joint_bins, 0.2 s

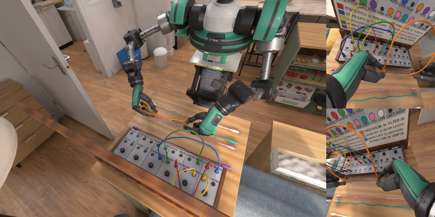R joints 57 57 -58 103 76 -49 76, 543 -123 154, -4 78 -62, 92 -21 -32, 0, tips 13 37 125, 16 58 126, 6 44 66, -10 41 59, -22 40 54. L joints 32 13 -17 101 40 -80 63, 548 35 159, -5 -79 -61, -93 -19 32, 0, tips 13 -36 125, 16 -57 126, 7 -45 66, -10 -42 59, -21 -41 53. Torso joints 336. Base. Camera 877 145 635, -57 -37 -73, -46 88 -8

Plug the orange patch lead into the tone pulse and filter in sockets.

127 123 128 128 124 132 141 0 128 128 128 128 128 128 128 128 128 128 128 128 128 128 128 129 125 122 126 127 135 139 0 127 126 127 128 130 127 128 128 128 128 128 128 128 128 128 128 128 128 128
